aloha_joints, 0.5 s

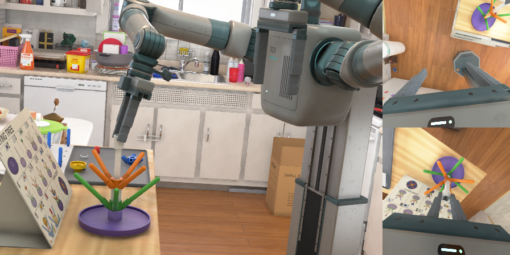R joints 101 14 -103 99 83 -75 -95, 636 21 1135, 27 3 -96, -3 100 3, 27. L joints 123 70 -87 124 119 -111 60, 402 381 1343, 0 0 -100, 0 -100 0, 128. Torso joints 859. Camera 1136 1488 1519, -43 -88 -22, -90 42 9
[2.144, 1.225, -1.522, 2.169, 2.084, -1.930, 1.045, 1.00, 1.762, 0.248, -1.792, 1.726, 1.452, -1.313, -1.659, 0.21, 0.859]

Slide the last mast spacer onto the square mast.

[2.143, 1.225, -1.523, 2.170, 2.084, -1.929, 1.045, 1.00, 1.666, 0.216, -1.875, 1.701, 1.339, -1.236, -1.613, 0.00, 0.859]
